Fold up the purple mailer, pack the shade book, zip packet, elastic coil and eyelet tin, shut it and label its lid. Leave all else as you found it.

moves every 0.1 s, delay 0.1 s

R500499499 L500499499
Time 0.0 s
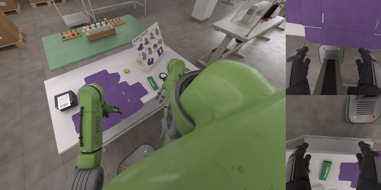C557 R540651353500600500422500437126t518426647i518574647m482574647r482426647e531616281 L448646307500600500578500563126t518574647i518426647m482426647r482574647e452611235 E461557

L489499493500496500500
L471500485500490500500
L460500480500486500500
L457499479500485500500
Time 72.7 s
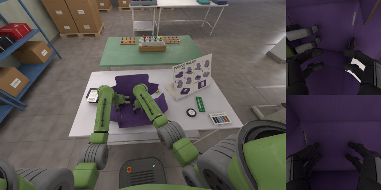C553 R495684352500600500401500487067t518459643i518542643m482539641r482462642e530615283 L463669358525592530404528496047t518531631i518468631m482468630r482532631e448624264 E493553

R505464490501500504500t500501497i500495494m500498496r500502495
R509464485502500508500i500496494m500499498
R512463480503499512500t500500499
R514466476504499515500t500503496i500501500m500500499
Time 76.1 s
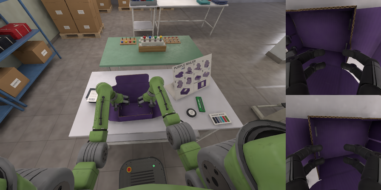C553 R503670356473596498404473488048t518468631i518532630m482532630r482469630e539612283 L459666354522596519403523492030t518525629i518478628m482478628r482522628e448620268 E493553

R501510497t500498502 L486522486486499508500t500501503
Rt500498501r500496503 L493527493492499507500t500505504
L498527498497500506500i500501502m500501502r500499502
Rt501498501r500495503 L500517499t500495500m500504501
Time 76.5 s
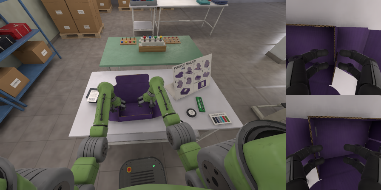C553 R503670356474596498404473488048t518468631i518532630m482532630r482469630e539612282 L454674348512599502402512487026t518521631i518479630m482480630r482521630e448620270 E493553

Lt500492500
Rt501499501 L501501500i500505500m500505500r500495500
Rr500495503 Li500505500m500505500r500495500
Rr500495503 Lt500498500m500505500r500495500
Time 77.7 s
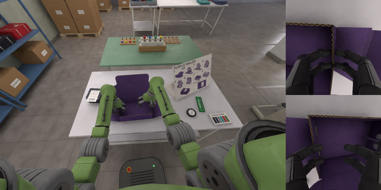C553 R503670356474596498404474488046t519470631i518532630m482532630r482468631e539612282 L454679348509600502401510488001t518509631i518493631m482493631r482509631e448621270 E493553

Lt500482486i500526479m500527477r500472477
Rt500498501 L500502500t500483487r500473478
Rt500497501 L500504500i500525480
L499506500
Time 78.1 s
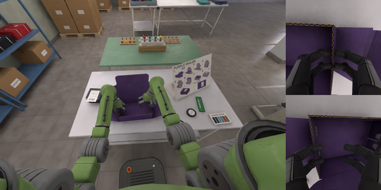C553 R503670356474596498404474488046t518470631i518532630m482532630r482467631e538612282 L454679348509600502401509488000t518508629i518494629m482493630r482507630e448621270 E493553

L499509500
Rr500497502
hold
hold
R499494497500500501500
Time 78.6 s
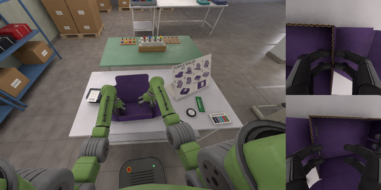C553 R503670356473596498405473487047t518468631i518532630m482532630r482467631e538612283 L453679349509600502401509488000t518508629i518494629m482493630r482507630e448622271 E493553

R500478497502500500500r500498502
R507462500504500503500r500501499
R518457501504500508500t500501499r500503498
R534460502503499513500
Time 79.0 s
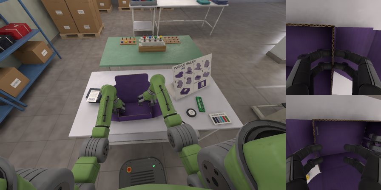C553 R505659355471596503405472486049t519467632i518532630m482532630r482466632e541608278 L454679348509600502401509488000t518508629i518494629m482493630r482507630e448622270 E493553

R548467504502498517500
R559479506503498517500
R565493507503498515500
R564508508502498514500
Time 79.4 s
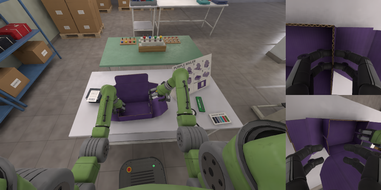C553 R523647357452588506413454482048t518468631i518532630m482532630r482467631e548605278 L453679348509600502401509488000t518508629i518494629m482493630r482507630e448622270 E493553

R560521508502498512500
R551535506502498510500
R539545504502498509500
R517550502500499508500
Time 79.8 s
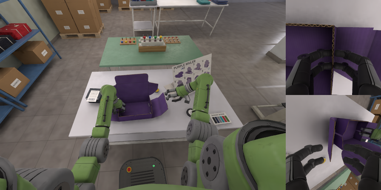C553 R548655359436576507425438478048t518468631i518532630m482532630r482467631e559607284 L453679348509600502401509488000t518508629i518494629m482493630r482507630e448622270 E493553

R494547500496500506500
R474530498491499505500
R458511497487499505500
R442502495487500504500
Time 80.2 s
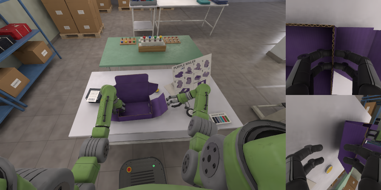C553 R548672359427568501433428480048t518468631i518532630m482532630r482467631e563613290 L453679348509600502401509488000t518508629i518494629m482493630r482507630e447622270 E493553

R432500493489500502500
R443498493494500502500
R461496495498500504500
R472494497499500505500m500500501
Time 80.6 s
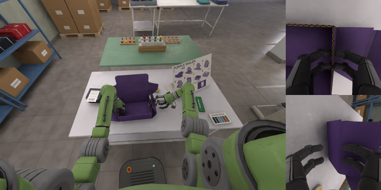C553 R524672357424564490437423492048t518468631i518532630m482532630r482468631e555613290 L453679348509600502401509488000t518508629i518494629m482493630r482507630e448622270 E493553

R476493497499500504500
R485494498500500503500
hold
hold
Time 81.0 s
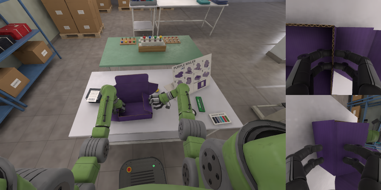C553 R514669356420559490442419492048t518468631i518532630m482531630r482468631e552613288 L453679348509600502401509488000t518508629i518494629m482493630r482507630e448622270 E493553

hold
R493499500
R487498499500500498500m500502502
R487500498501500493500
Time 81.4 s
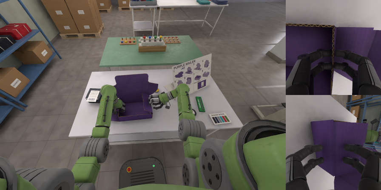C553 R513668356419558490442419492048t518468631i518532630m482531630r482468631e552613288 L453679348509600502401509488000t518508629i518494629m482493630r482507630e448622270 E493553

R490502499501500487500
R492505499502500482500
R494507500503500479500
R494509499502500478500m500501500
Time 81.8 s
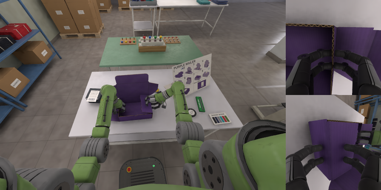C553 R510669355431572492429430491048t518468631i518532630m482532631r482468631e548613285 L453679348509600502401509488000t518508629i518494629m482493630r482507630e448622270 E493553

R495510499502500477500
R496511499503500477500
R496512500503500477500
R497513500503500477500i500500501m500499500
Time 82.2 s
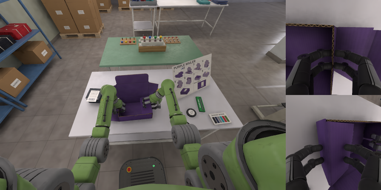C553 R509674355458590495410457489048t518468631i518532630m482533631r482468631e543613282 L453679348509600502401509488000t518508629i518494629m482493630r482507630e448622270 E493553

R498513500503500478500
R498511501503500481500i500499501
R498510501503500485500t500502499m500497499r500503499
R500510501507500490500t500503499i500493498m500493498r500506498
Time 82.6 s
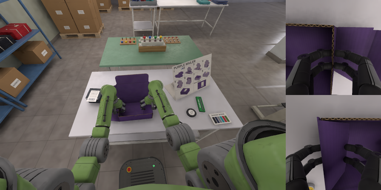C553 R509679355488599499402488488049t518468631i518533631m482533631r482468631e537613282 L453679348509600502401509488000t518508629i518494629m482493630r482507630e448622270 E493553

R502508501512500494500t500503500
R503507501516500498500t500505499i500491498m500492498r500508498
R502505502518500500500t500506499i500492499m500493499r500508499
R503504503519500502500t500505498i500492498m500494498r500508498
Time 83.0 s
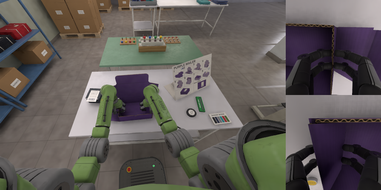C553 R510682356498599514401500487040t518472630i518527629m482526629r482472629e537618275 L453679348509600502401509488000t518508629i518494629m482493630r482507630e448622270 E493553

R503504503519500503500t500505499i500492499m500495499r500508499
R503505503518500502500t500504499i500492498m500495499r500508498
R503504503516500502500t500504499i500491498m500495499r500508498
R503503502511500501500t500503499i500491497m500496498r500507497
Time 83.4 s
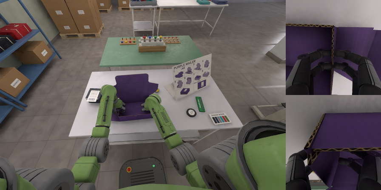C553 R511684358495590543401500488028t518479628i518522628m482518628r482479629e543624259 L454679349509600502401509488000t518508629i518494629m482493630r482507630e448622271 E493553

R504501502506500500500t500503499i500491497m500496498r500507497
R504500502i500491497
R504499502t500502500i500490497m500496499r500506497
R504498501m500495498r500506497
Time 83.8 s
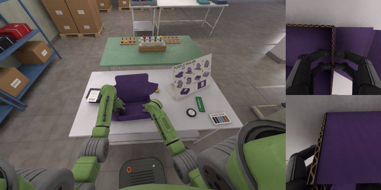C553 R512684359494587549401500488023t518482627i518521628m482516627r482483628e544625256 L454679349509600502401509488000t518508629i518493629m482493630r482507630e448622270 E493553

Rt500502499i500490496e502513497
R504500501t500502499i500489495m500494497r500506497
Rt500502499m500493497r500506497
R503500500500499500500t500502499i500488494m500492496r500506496
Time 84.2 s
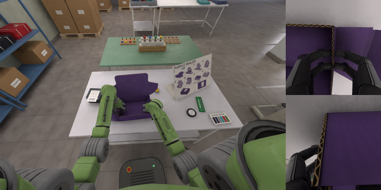C553 R513683359494587550401500488019t518484627i518519629m482516627r482485627e544627256 L454679348509600503401509488000t518508629i518493629m482493630r482507630e448622270 E493553

Ri500488494r500507496
R503499500t500502499i500487493m500491495r500508496
R503498500t500502499
R502498500t500503499i500487493m500491495r500509495
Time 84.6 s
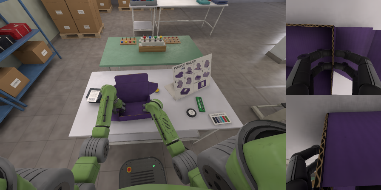C553 R513683359494587550401501488017t518485626i518518628m482515627r482486627e544627256 L454679348509600503401509488000t518508629i518494629m482493630r482507630e448622270 E493553

R502498500m500490495r500509495
Ri500487492m500490494r500510494
Rt500503498i500487492m500489493r500511494
Ri500486492m500489493
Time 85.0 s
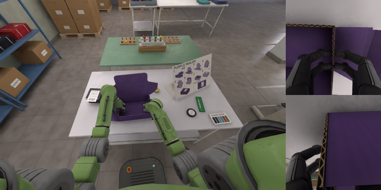C553 R513682359495587549401501488014t518486626i518516628m482514627r482486626e544627256 L454679348509600503401509488000t518508629i518494629m482493630r482507630e448622270 E493553

Rt500504498i500486491m500488492r500512493
hold
R502501500t500504498i500486491m500488492r500513492
Rt500504497m500487491
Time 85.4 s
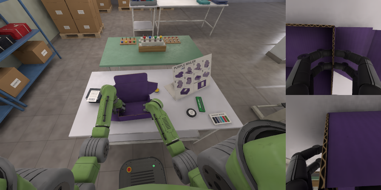C553 R513682359495587549401501488012t518487626i518514628m482513627r482487626e544626256 L454679348509600503401509488000t518508629i518494629m482493630r482507630e448622270 E493553

Rt500505497i500485490r500514491
Rm500486490
Rr500515491
Rt500505497i500485489m500485489r500515490
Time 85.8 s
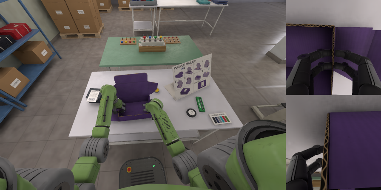C553 R514683359495587549401501488009t518487625i518513627m482512626r482488626e544627256 L454679348509600503401509488000t518508629i518494629m482493630r482507630e448622270 E493553

Ri500486490m500486490r500514491 Lt501484488i500524481m500526480r500475480
R500503500t500501500i500491494m500491494r500509495 L500507498t501488491i500520486m500521485r500479485
R500508500t500498502i500496497m500496497r500504498 L500505498t500490494i500516490m500518489r500483489
R500511500t500496502i500499498m500499498r500502499 L500503498t499492495i500513492m500515491r500486491
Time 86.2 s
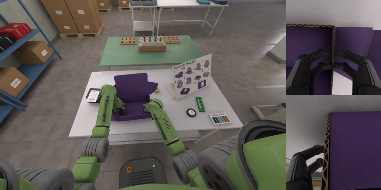C553 R514683359495587549401501488009t518488625i518512627m482511626r482488626e544627256 L454679348509600503401509488000t519508629i518494629m482493630r482507630e448622270 E493553

R500512500t500495502i500501499m500501499r500501500 L499501498t499493495i500511493m500513492r500487492
R500514499m500503501r500499501 L499501498499500500500t500494496i500510494m500512493r500489493
R501517498t500506500i500492499m500494500r500507500 Li500509495m500511494r500490494
R501518499i500493499m500494500r500507500 Lt500495497i500508495m500510494
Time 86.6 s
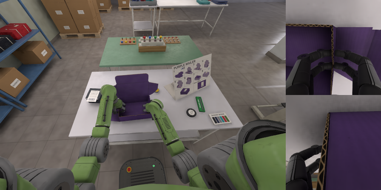C553 R513685359494587549401500487015t518483628i518513626m482513626r482487626e544627257 L454679348509600502401509488000t518508630i518494629m482493630r482507630e448621271 E493553

Ri500494500m500495500r500506500 Lm500509495r500491495
R500501501500500500500r500506499 L500501501500500500500t500496497
Ri500495499 Li500508496
Rt500504499i500495499m500495499r500507498
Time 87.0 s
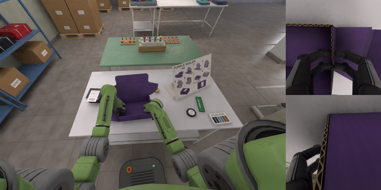C553 R514685359494588547401500487006t519488628i518510628m482510627r482488628e544627258 L453679348508600502401508488000t518508630i518494629m482493630r482507630e448621271 E493553

Ri500495498
hold
R500503499
R501511498503500500500 L501501499
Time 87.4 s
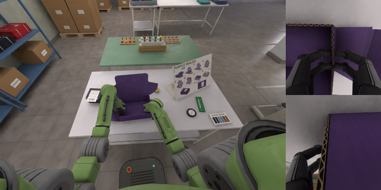C553 R513685359494588547401500487005t519488629i518510628m482510628r482489629e544627257 L453679348508600502401508488000t518508629i518494629m482493630r482508630e448621270 E493553

R502518497504500500500 L501502499t500496498i500507497
R502519496i500496499 L501502499i500506497
R502519496502500500500m500496498r500506498 L501502500499500499500m500508496
L501502500
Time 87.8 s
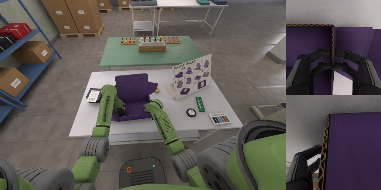C553 R513686360494587549401500487005t519489628i518510628m482510628r482489628e544627258 L454679348508600502401508488000t518508629i518494629m482493630r482508630e449621271 E493553

hold
hold
L500500501500500500500
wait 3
R503512496 Lt500498499i500504498m500505497r500495497
R503507496 L501498501t500499500i500501500m500501500r500499500
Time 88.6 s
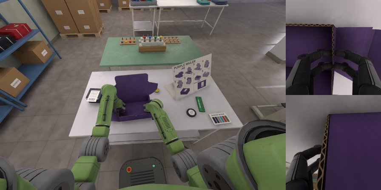C553 R514686360494587548401500487005t519489628i518510628m482510628r482489629e544627258 L454679348509600501401509487000t518509630i518494629m482493630r482508630e448621271 E493553

R502506496 L500484500502501496500t500501500i500499500m500499500r500501500
L500468499504501492500t500502500i500498500m500498500r500501500
L500459498505500491500t500502499i500498499m500498499r500502499
L499457498505500490500t500503499i500498499m500497499r500503499
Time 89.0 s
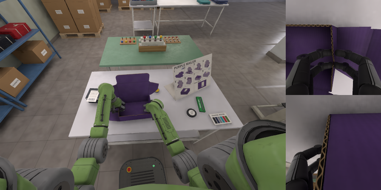C553 R514685359493587549401499487005t519489629i518510629m482510628r482489629e544627255 L454670347516599505402516488002t518510630i518492630m482491631r482509631e447618267 E493553

L497453499506501485500t500507500i500492500m500492500r500508500
L492450499508502481500t500512501i500486501m500487500r500513500
L469461495508502480500t500516501i500482501m500483500r500517500
L445478491508503481500t500515501i500483501m500484500r500516500
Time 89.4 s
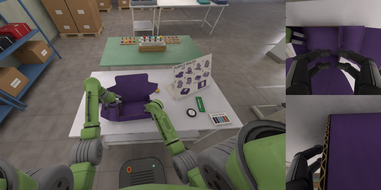C553 R514685359493587549401500487005t519489629i518510629m482510628r482489629e544627256 L451650347538591515408539493022t518520630i518482630m482482630r482518630e442612265 E493553

L434499490508503483500t500510501
L435515491507502486500t500504501
L444532492505502489500t500501501
R502507497 L457544493504502491500t501500500
